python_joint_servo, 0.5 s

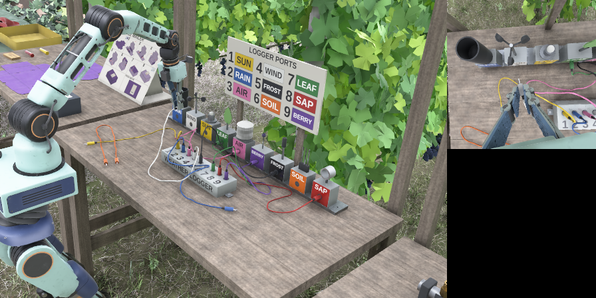R joints -7 43 14 73 -13 53 11, 666 163 154, 21 3 -98, 20 -98 1, 11. Torso joints 367. Base. Camera -453 -1362 922, 60 66 -45, 76 -65 5
arm.servo_j([-0.117, 0.748, 0.240, 1.275, -0.233, 0.933, 0.192])
arm.gripper.move(0.011)
torso.move(0.367)
base.move(0.000, 0.000, 0.000)

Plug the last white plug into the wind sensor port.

arm.servo_j([-0.276, 0.877, 0.080, 1.335, -0.298, 0.619, 0.529])
arm.gripper.move(0.000)
